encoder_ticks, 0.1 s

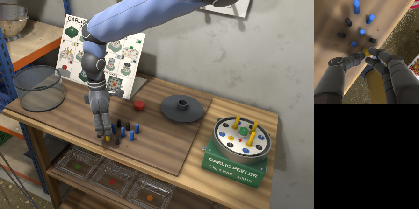R joints 84 18 -127 118 -68 -20 -46, 489 -106 64, -2 -18 -98, -57 -80 17, 2, tips 0 -15 176, 15 13 178, -15 7 177. Torso joints 913. Camera 114 -702 752, 57 53 -63, 72 -69 7
3005,2258,602,3392,1272,1820,1524,2,0,-15,176,15,13,178,-15,7,177,913

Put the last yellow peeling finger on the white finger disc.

3009,2259,605,3397,1269,1823,1527,0,0,22,152,15,-18,161,-15,-20,161,914
